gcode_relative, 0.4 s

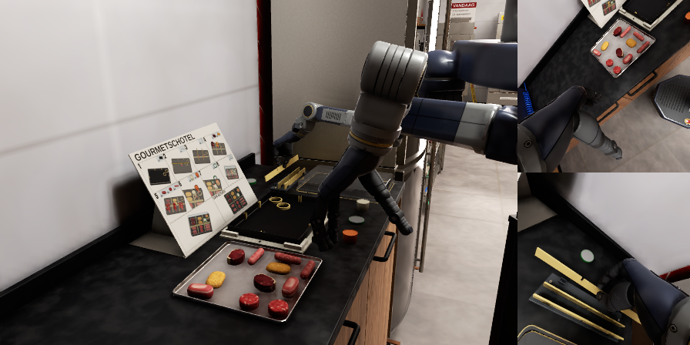R 391 -754 68, 2 -1 -100, 87 -50 2, 0, tips 15 40 123, 23 53 125, 6 53 125, -10 41 59, -20 38 54. L 381 231 262, -30 22 -93, -76 53 37, 96, tips 15 12 123, 21 -106 124, 4 -106 125, -13 -107 122, -28 -104 102. Base. Camera 567 792 549, -5 -95 -31, -100 6 -3

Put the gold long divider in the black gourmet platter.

T1 G91 G1 X9.7 Y72.1 Z30.2 A-0.4 B-0.8 C0.0 S0.0
